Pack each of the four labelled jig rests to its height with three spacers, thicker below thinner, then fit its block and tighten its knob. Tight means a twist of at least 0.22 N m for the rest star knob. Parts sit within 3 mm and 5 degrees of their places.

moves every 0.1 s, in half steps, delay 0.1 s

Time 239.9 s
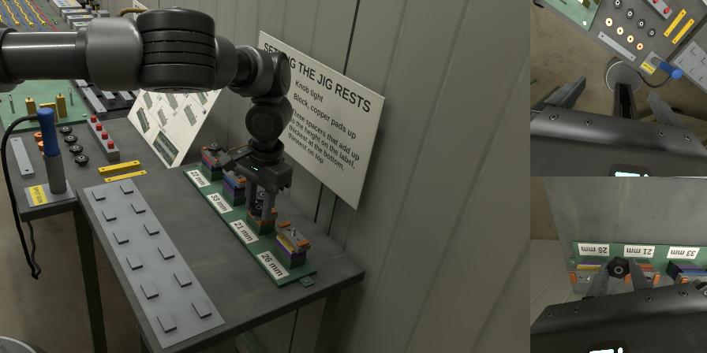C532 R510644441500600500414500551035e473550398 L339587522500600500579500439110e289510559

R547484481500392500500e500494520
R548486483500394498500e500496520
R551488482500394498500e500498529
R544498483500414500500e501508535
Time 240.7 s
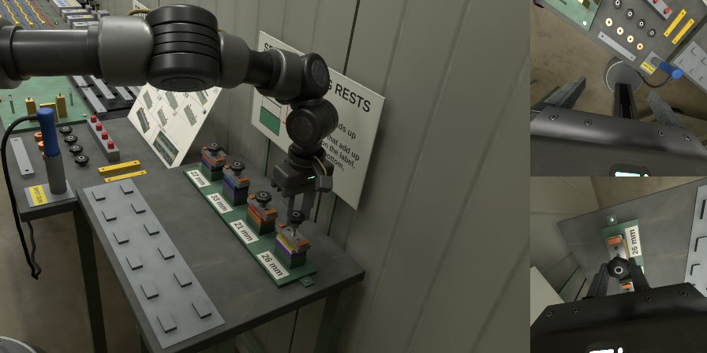C532 R526643435500600501415500447035e473552407 L339587522500600500579500439110e289510559

hold
R498498500
hold
R500500500
R500504500
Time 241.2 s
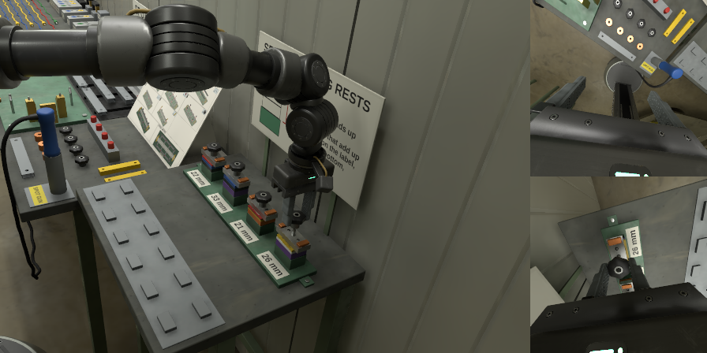C532 R526642435500600501415500448035e473552407 L339587522500600500579500439110e289510559

R498508500
R498512502e499514504
R500514500e502520502
R500512500
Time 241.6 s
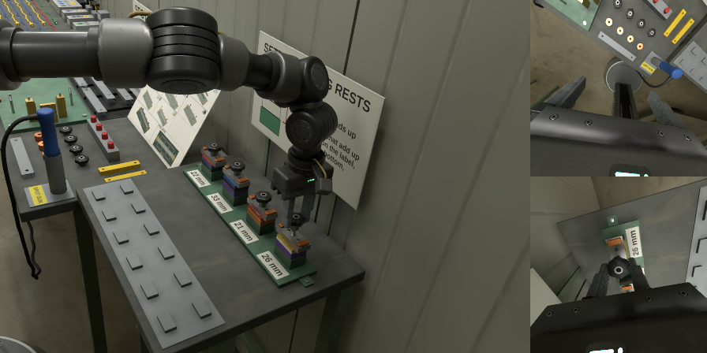C532 R526645435500600500415500448035e473555407 L339587522500600500579500439110e289510559

R500512500500500500500
R498512500
R500506502
R500502502
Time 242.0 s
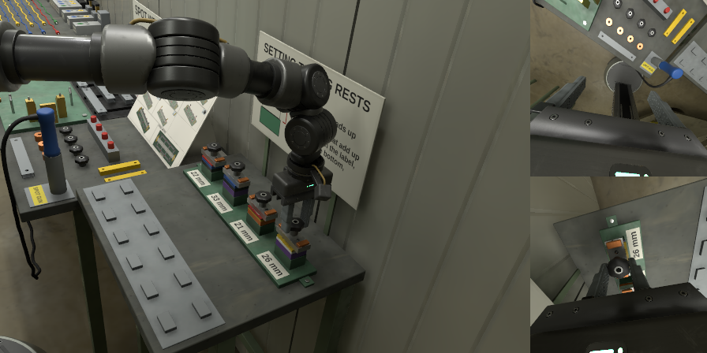C532 R526647434500600500415500448035e473556407 L339587522500600500579500439110e289510560

hold
hold
R500502502500534500500
R500502502500572500500
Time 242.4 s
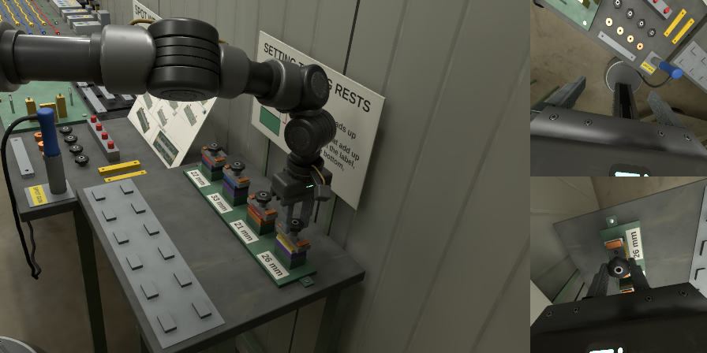C532 R526647434500600500413500451035e473557408 L339587522500600500579500439110e289510560

R500502500500592500500
R500502500500600500500
R500502500500606500500
R500502502500606500500
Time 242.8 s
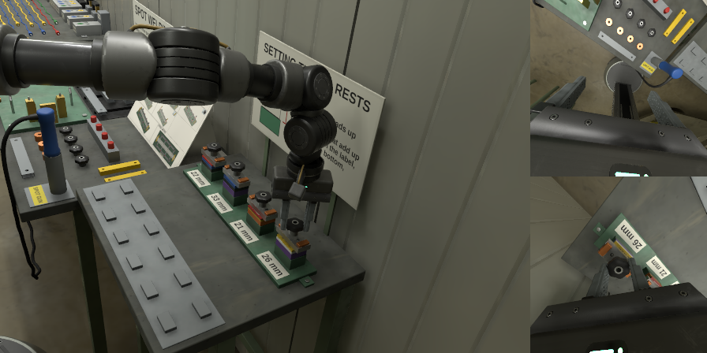C532 R526647434500600500402500519035e473560407 L339587522500600500579500439110e289510560

R500502502500606500500
R500502500500606500500
R500502500500606500500e500506500
R500502500500606500500e498498500
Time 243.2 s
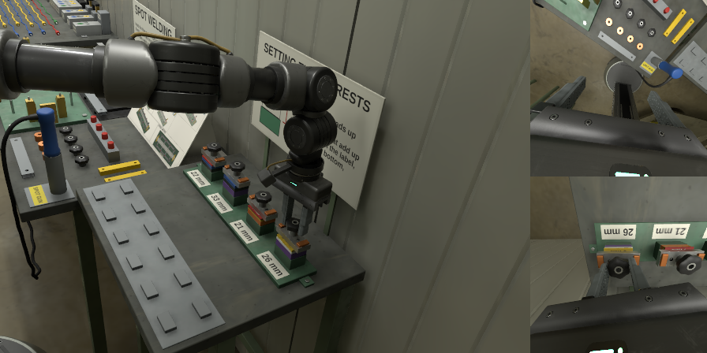C532 R526647434500600500445500584035e473562408 L339587522500600500579500439110e289510560

R500502502500606500500
R500502502500606500500e500500500
R500502502500604500500
R500502500500604500500e498500500
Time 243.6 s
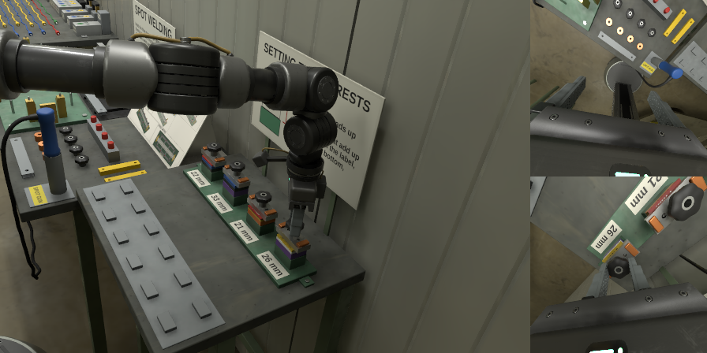C532 R526647434500600500523500597035e473563408 L339587522500600500579500439110e289510560

R500502500500606500500e498498500
R500502500500606500500e498500500
R500502500500606500500e498500500
R500502502500604500500
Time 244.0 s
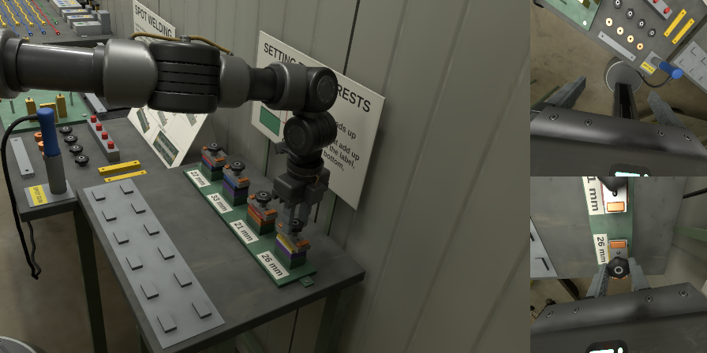C532 R526647434500600500586500551035e473562408 L338587522500600500579500439110e290510560

R500502502500606500500e500500500
R500502502500606500500
R500502500500606500500e498502500
R500502500500606500500e500496498
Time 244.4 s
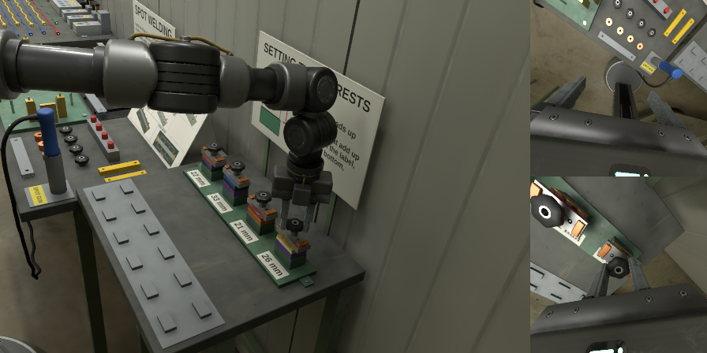C532 R526647434500600500596500474035e473563408 L339587522500600500579500439110e290510560

R500502500500604500500
R500502502500604500500e500502500
R500502502500606500500e500496500
R500502502500604500500
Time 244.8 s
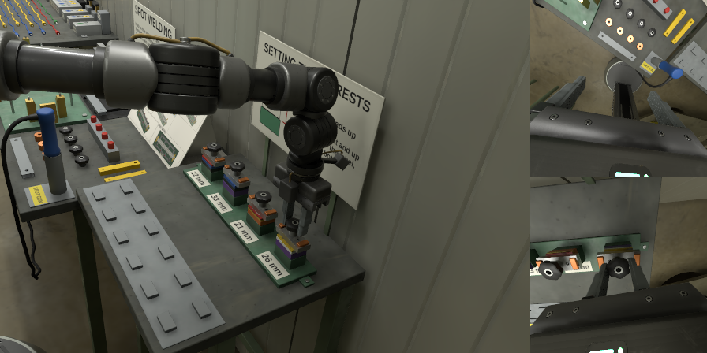C532 R526647434500600500548500412035e473562408 L339586522500600500579500439110e289510560

R500502502500594500500e498500500
R500502502500576500515
R500502502500514500510
R500502502500448500500
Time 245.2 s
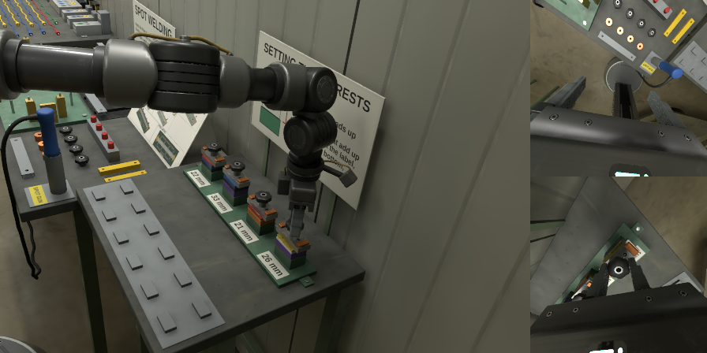C532 R526647435500600500490500401040e473562408 L339587522500600500579500439110e289510560

R500500498500412500500
R498498498500396500500
R500498500500392500500
R500498500500392500500e502478500
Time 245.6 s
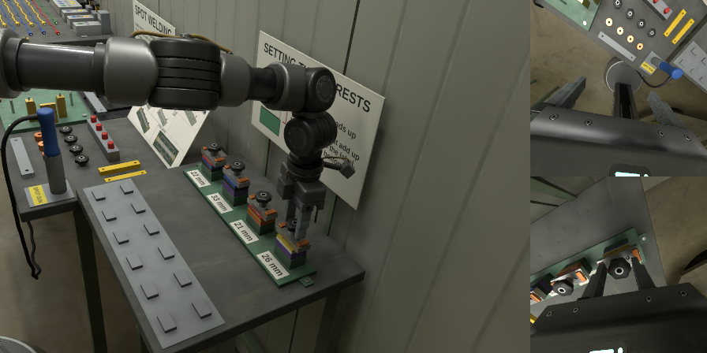C532 R526648435500600500555500417045e473560408 L339587522500600500579500439110e289510560

R500500500500392500500
R498500500500390500500e500498498
R500500500500392500500
R500500498500392500500
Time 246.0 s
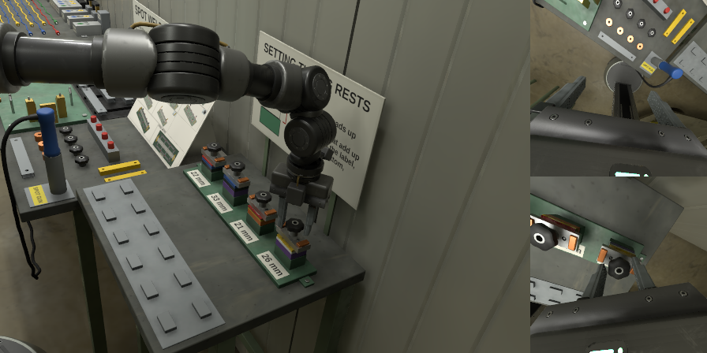C532 R526648435500600500599500484045e473558408 L339587522500600500579500439110e290510560

R500500500500392500500e502500498
R500498502500392500500
R500498500500390500500e502504500
R500498502500390500500
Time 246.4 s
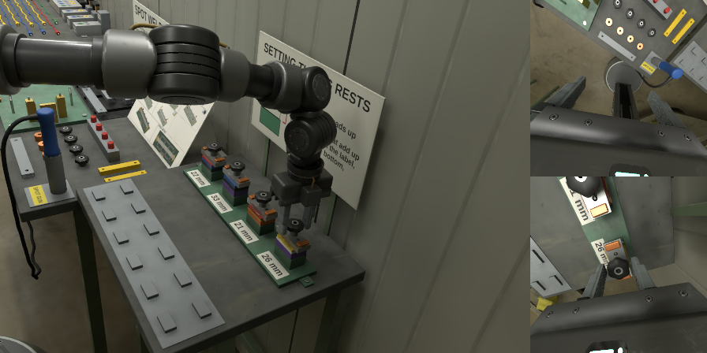C532 R526647435500600500571500570045e473558408 L339586522500600500579500439110e289510560

R498502498500392500500e500502498
R500500500500390500500
R500500500500392500500e502500498
R500498502502392500500e500504498
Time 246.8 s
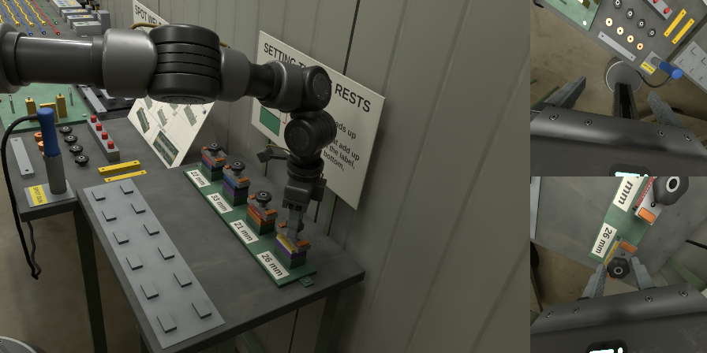C532 R526648435500600499506501600045e473558408 L339587522500600500579500439110e289510560

R500498500500392500500
R500500498500392500500e502500500
R498500500500392500500e500504498
R498500498500392500500
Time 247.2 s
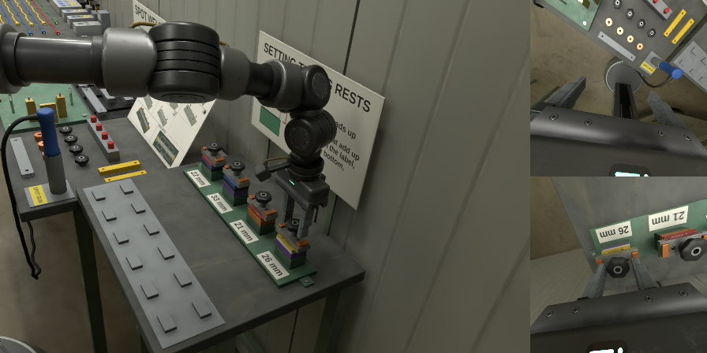C532 R526648435500600500431500573045e473558408 L339586522500600500579500439110e289510560

R500500500502390500500e500502498
R500500502502392500500
R500500500500402500500e502502500
R500498500500424500478
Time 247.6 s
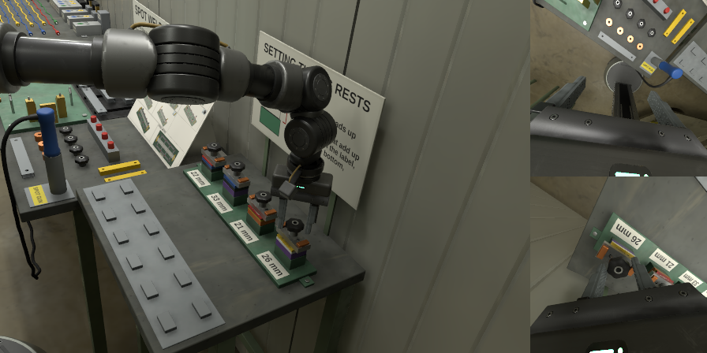C532 R526648435500600500400500491045e473558408 L339587522500600500579500439110e290510560

R500500498500486500500
R500500500500552500500
R500500500500590500500
R500500500500604500500
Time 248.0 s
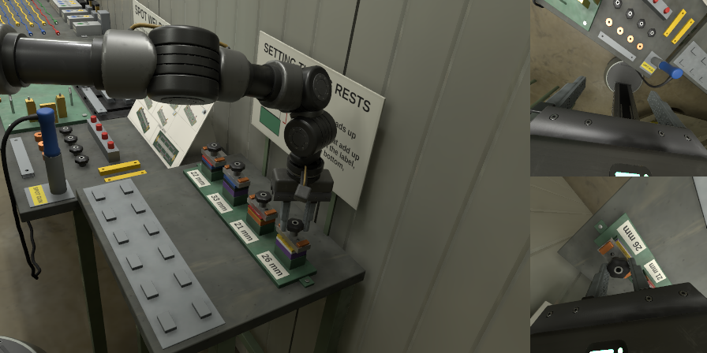C532 R526648435500600500401500514034e473559408 L339587522500600500579500439110e289510560

R500500500500608500500
R500500500500610500500
R498500500500610500500e500510500
R498500500500608500500e500504502
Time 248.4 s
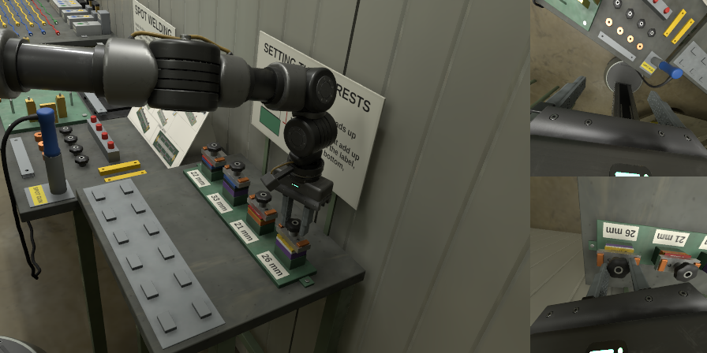C532 R526648435500600500436500577034e473562408 L339587522500600500579500439110e290509560

R498500500500608500500e500500502 Le498502500
R498500500500608500500e500500500
R498500502500610502500e500502502 Le497502495
R498500502500610502500
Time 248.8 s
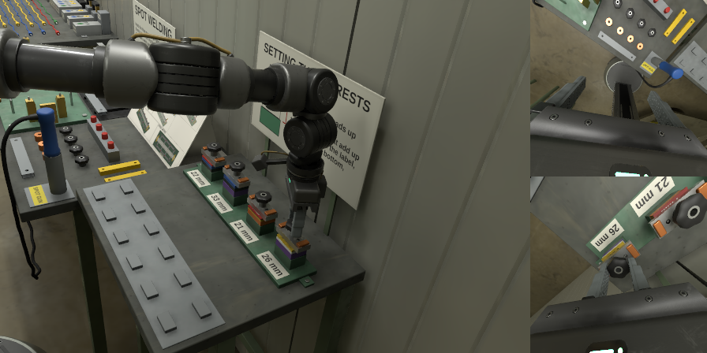C532 R526648434500600500513500599034e473562408 L339586522500600500579500439110e290509560

R498500502500608500500e502500500
R498500502500610500500e500492500 Le498500500
R498500502500610500500
R500500502500608500500e500504502
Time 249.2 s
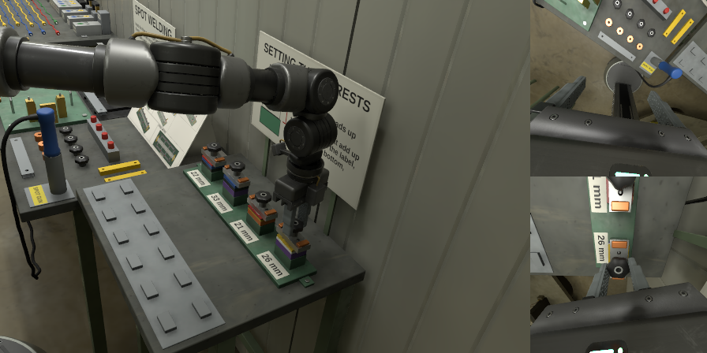C532 R526648434500600500582500557034e473563407 L339587522500600500579500439110e290510560

R500500502500608502500e499496504
R500500502500610500500
R500500502500608500500e500504502
R500500502500608500500e500494502
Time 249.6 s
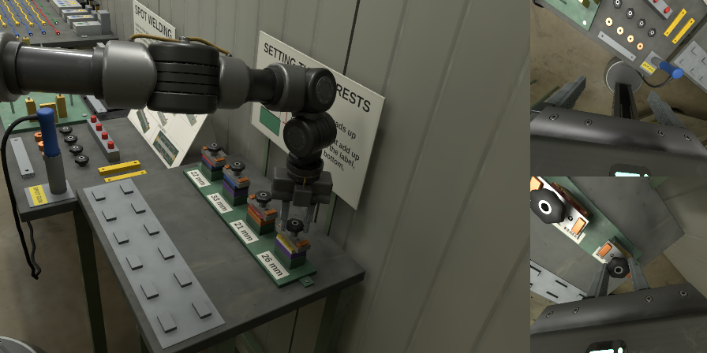C532 R526648434500600500595500468034e473563407 L339586522500600500579500439110e289510559

R500500502500608500500
R500500502500610500500e502500502
R500500502500608500500
R500500502500606500500e500500502
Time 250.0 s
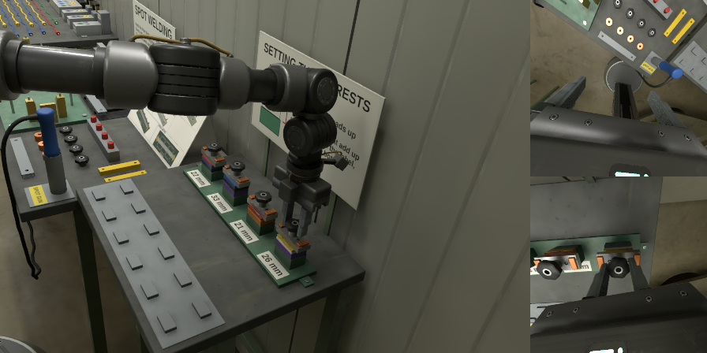C532 R526648434500600500549500413034e473563408 L339587522500600500579500439110e289510560

R500500502500598500500
R500500502500580500500e500502502
R500500500500548500500
hold
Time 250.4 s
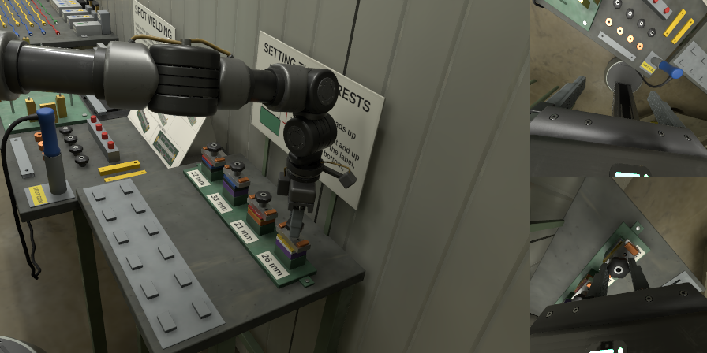C532 R525648434500600500485500401034e473563408 L339586522500600500579500439110e290510560

hold
hold
R500500500500466500514
R500500502500428500511
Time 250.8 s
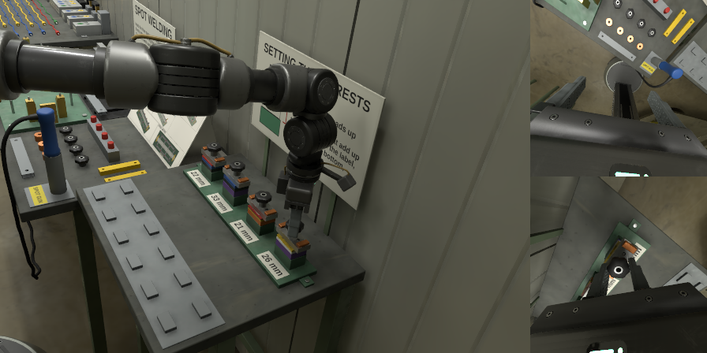C532 R525648434500600500485500401034e473563408 L339587522500600500579500439110e290510560

R502500502500406500500
R500500500500396500500e502484498
R498500500500392500500
R498498498500392500500
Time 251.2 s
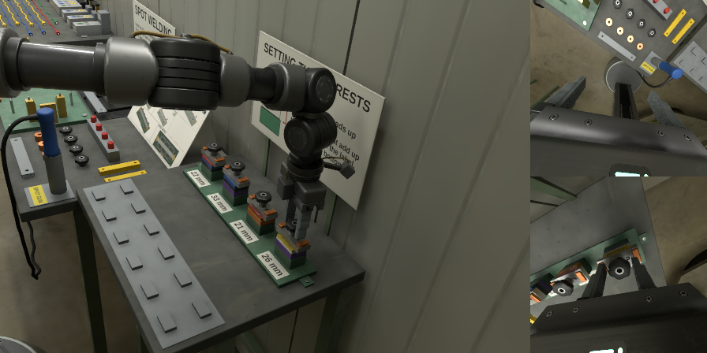C532 R526648435500600500555500416045e473560408 L339587522500600500579500439110e289510560

R500498498500392500500
R500500500500392500500
R500500500500392500500e500500500
R500500502500392500500
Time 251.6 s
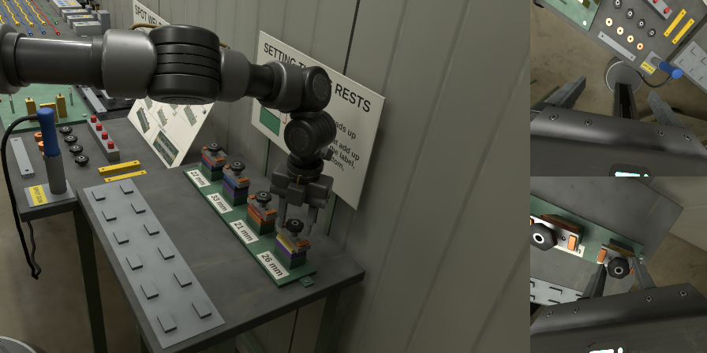C532 R526648435500600500600500495045e473558408 L339587522500600500579500439110e289510560

R500500500500392500500e502502498
R500498500500392500500
R500500498500392500500e500504500
R500500500500390500500
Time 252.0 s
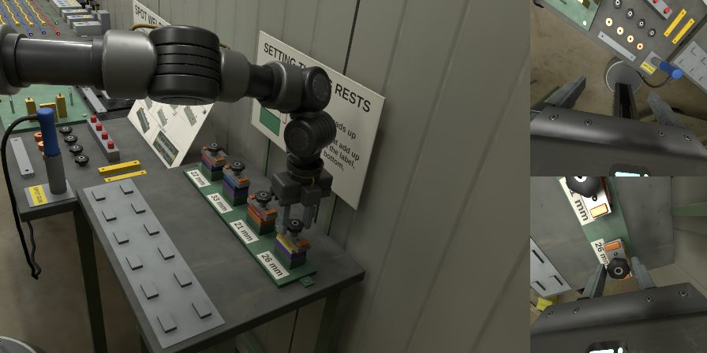C532 R526648434500600500578500562045e473558408 L339587522500600500579500439110e289510560

R498500500500392500500e500502498
R500498502500392500500
R500500498500392500500e502502498
R500500500500392500500
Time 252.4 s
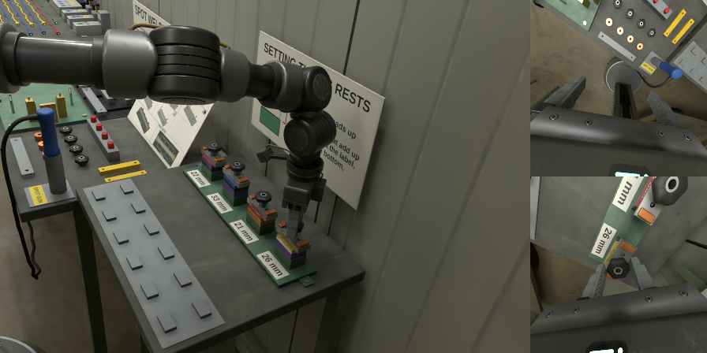C532 R526648435500600500506500600045e473558408 L339587522500600500579500439110e290510560

R498500500500392500500e498502498
R498498500500392500500
R500500500500392500500e502502498
R500498500500392500500
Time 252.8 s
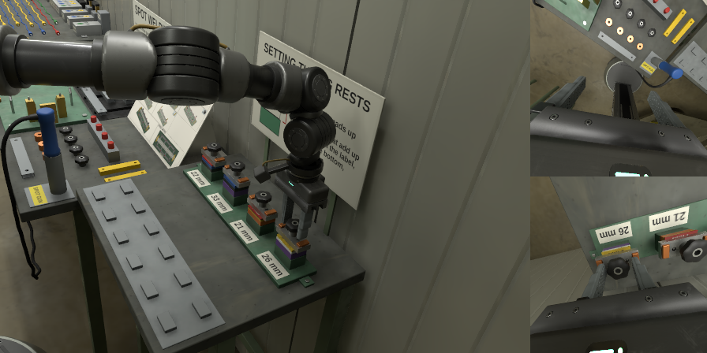C532 R526648434500600500431500572045e473558408 L339587522500600500579500439110e289510559

R500500498500392500500e498500502
R500500500502392500500e498506500
R500502500500402500500 Le500502500
R500502500500424500478
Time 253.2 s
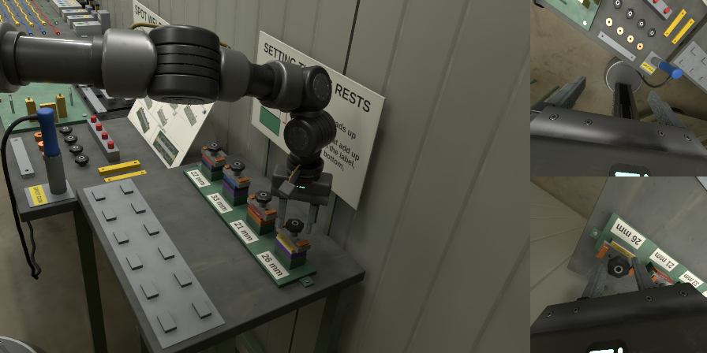C532 R526648434500600500400500499045e473558407 L339586522500600500579500439110e290510560

R500498500500486500500
R498496500500552500500
R498500498500590502500
R500500500500606500500
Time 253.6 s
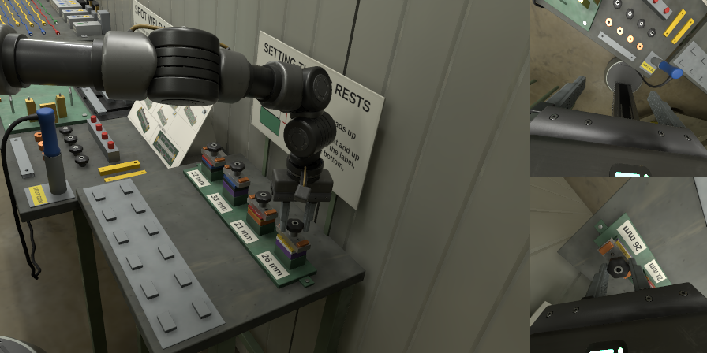C532 R526648435500600500400500504035e473560408 L339587522500600500579500439110e289510560

R500500500500610500500
R500500500500608500500
R498500500500608500500e500508500
R498500500500610500500e500502498
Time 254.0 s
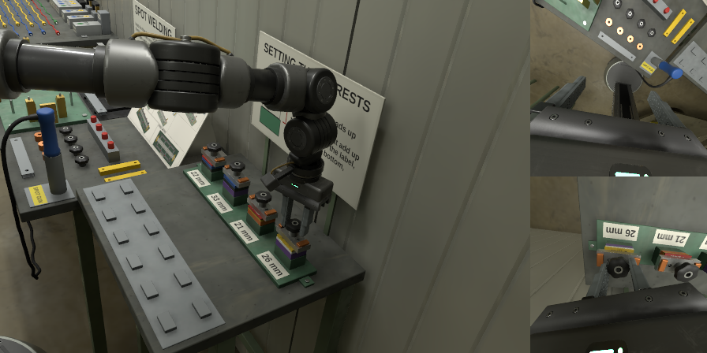C532 R526648435500600500435500576035e473563408 L339587522500600500579500439110e290510560

R498500500500610500500e500500498
R498500500500608500500e502498500
R498500502500608500500 Le498500498
R498500502500610500500e502500500
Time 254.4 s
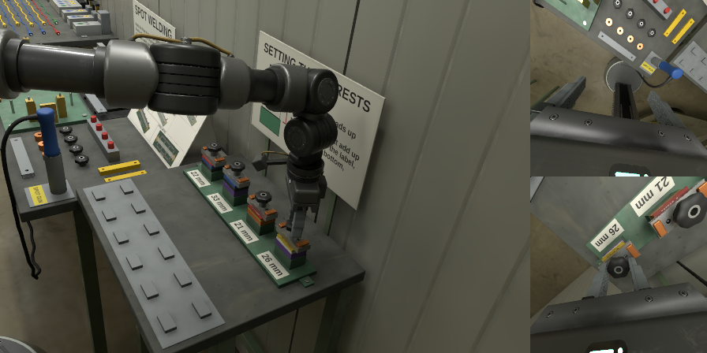C532 R526648434500600500513500599035e473563408 L339586522500600500579500439110e290510560

R498500502500608500500
R498500502500608500500e502496500
R498500502500608500500
R498500502500608500500e502498500
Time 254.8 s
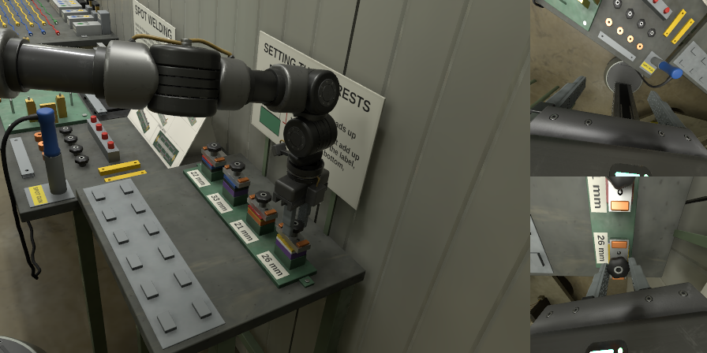C532 R526648434500600500582500557035e473563408 L339587522500600500579500439110e290509560

R500500502500608500500e500496502 Le495506495
R500500502500608500500
R500500502500610500500e498500500
R500500502500610500500
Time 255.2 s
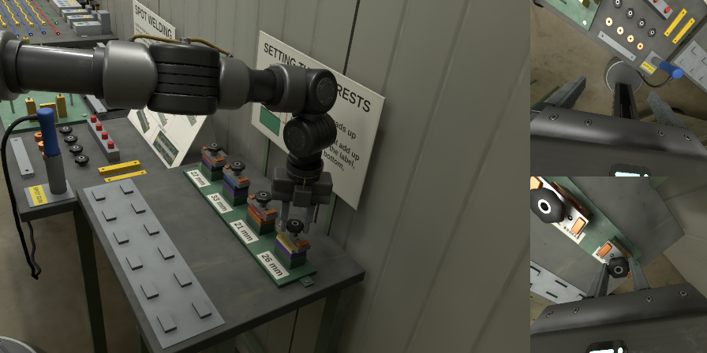C532 R526648434500600500595500468035e473563407 L339586522500600500579500439110e289510560

R500500502500610500500e500498502
R500500502500608500500
R500500502500608500500e500500502
R502500502500608500500
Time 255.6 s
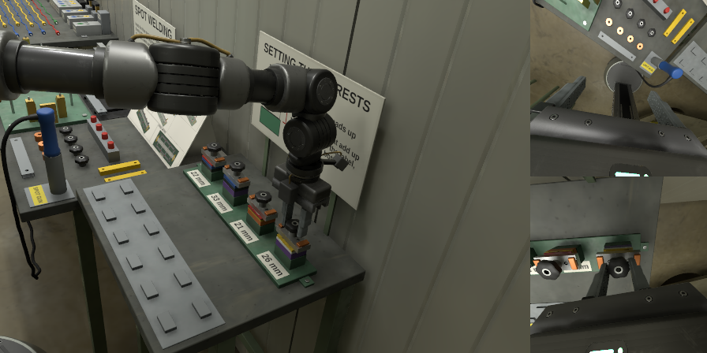C532 R525648434500600500540500408035e473563408 L339586522500600500579500439110e289510560

R502500502500598500500e499494504
R502500502500576500515
R502500500500514500510
R502500500500448500500
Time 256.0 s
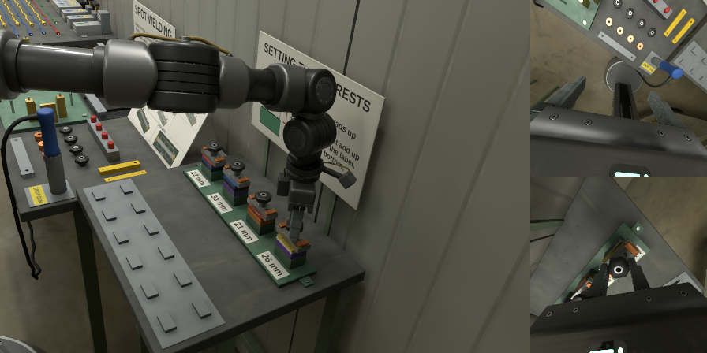C532 R525648434500600500490500401035e473563408 L338587522500600500579500439110e289510560

R500500500500410500500
R500500500500396500500
R498498500500392500500
R498498500500390500500
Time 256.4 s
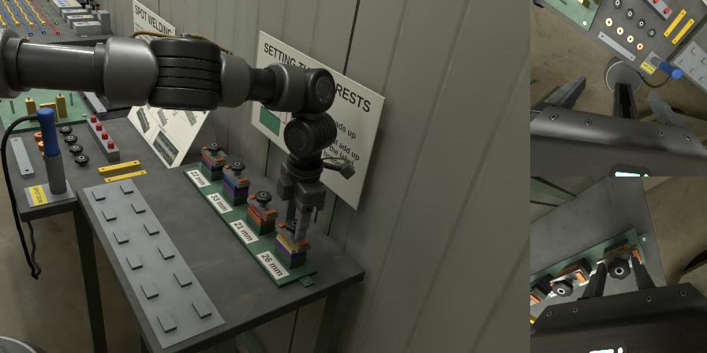C532 R526648435500600500555500416045e473560408 L339587522500600500579500439110e289510560

R500500498500392500500
R502500500500392500500
R500500500500392500500e498502502
R498500502500392500500
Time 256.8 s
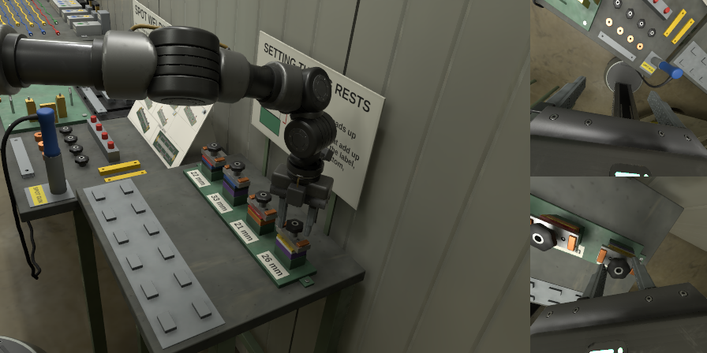C532 R526648435500600500599500484045e473559408 L339587522500600500579500439110e289510560

R498500500500392500500
R500498500500392500500e500500502
R500498500500390500500
R500500500500390500500e502502500
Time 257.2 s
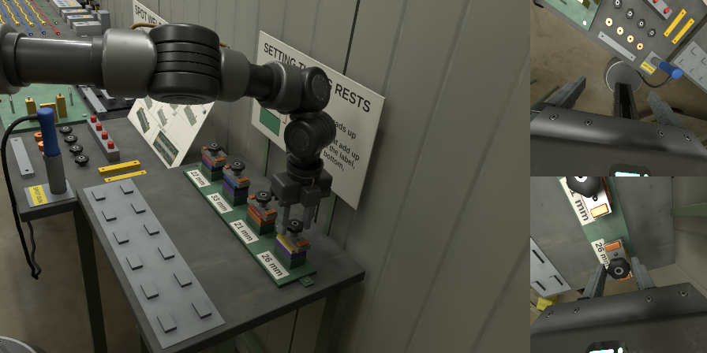C532 R526648435500600500579500562045e473558408 L339587522500600500579500439110e289510560

R500500500500392500500
R500502498500392500500e500500500
R500500500502390500500e503508496
R500498500502392500500
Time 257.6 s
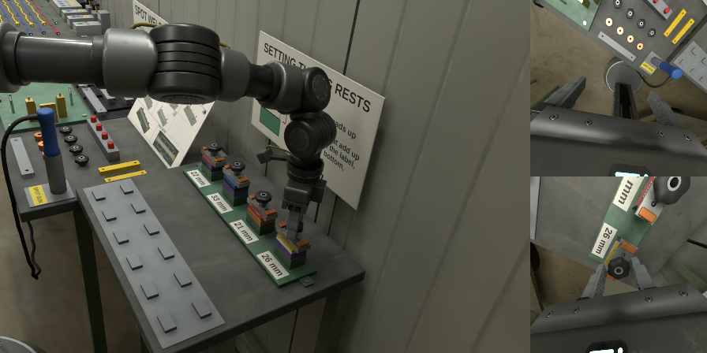C532 R526648435500600500507500600045e473559408 L339587522500600500579500439110e289510560

R500498500500392500500e502496500
R500500500500392500500e502502502
R500500500500392500500e502502500
R498500500500392500500
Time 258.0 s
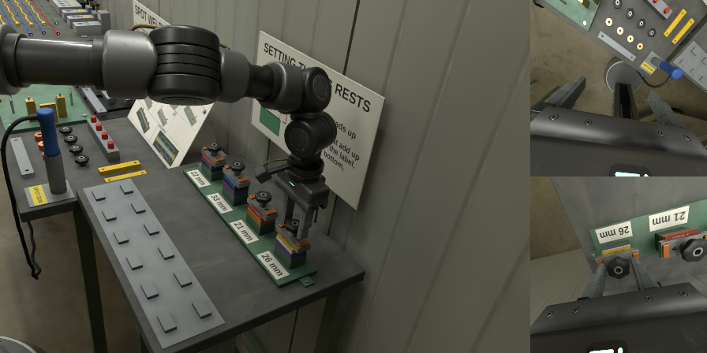C532 R526648434499600500431500572045e473558408 L339587522500600500579500439110e289510560

R498500500500392500500e500502498
R500498502502392500500
R500500500500402500500e502500500
R500498500500418500500
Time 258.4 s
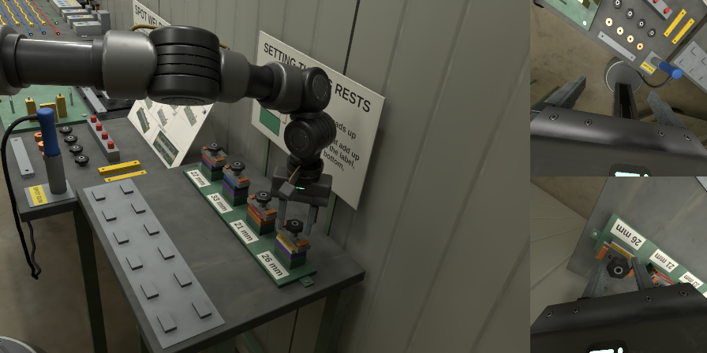C532 R526648435500600500400500499045e473558408 L339587522500600500579500439110e289510560

R500500500500454500500e502502498
R500500500500486500500
R500500500500498500500
hold
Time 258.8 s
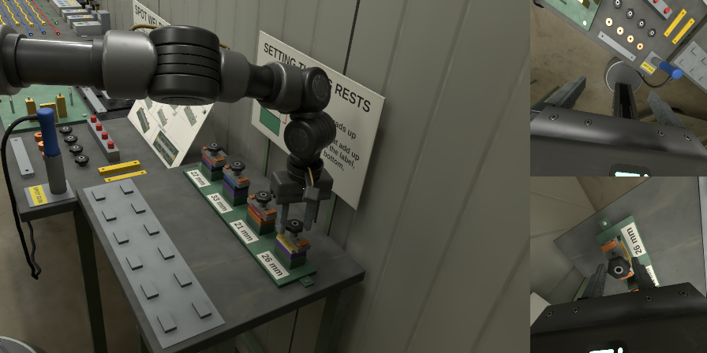C532 R526648435500600500405500470045e473558408 L339587522500600500579500439110e289510560

R498500500500506500478
R498500500500536500500
R500500500500568500500
R500500498500590500500
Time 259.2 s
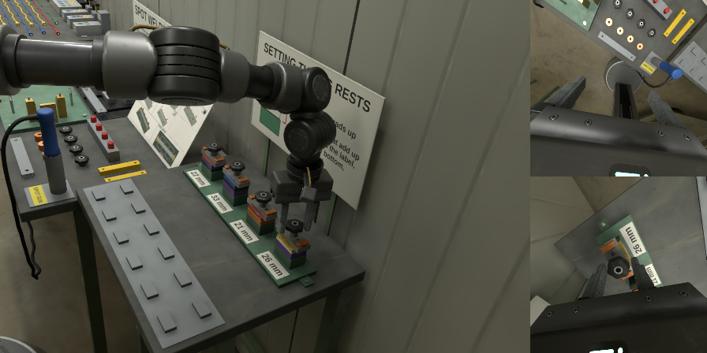C532 R526648435500600500401500488034e473560408 L339587522500600500579500439110e289510560

R500500498500604500500
R498500498500608500500
R498500500500608500500
R498500500500610500500e498504500
